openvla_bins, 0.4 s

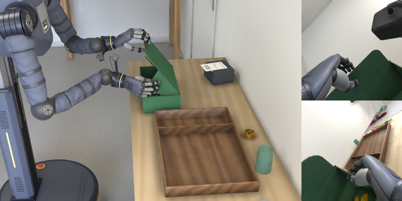R 25 -77 1758, 91 -8 41, 39 51 -77, 0, tips 15 40 125, 21 54 125, 5 55 126, -13 54 121, -27 53 109. L -22 -241 1806, 90 33 27, -43 67 61, 32, tips 15 -23 124, 21 -70 125, 4 -70 125, -13 -71 122, -28 -73 109. Base. Camera 1786, -2 -86 -51

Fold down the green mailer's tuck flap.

129 128 129 128 128 128 0 128 119 131 129 131 129 128 132 129 128 131 129 128 128 128 128 128 129 128 128 128 59 128 124 128 128 132 128 128 132 128 128 132 128 129 133 128 128 128 128
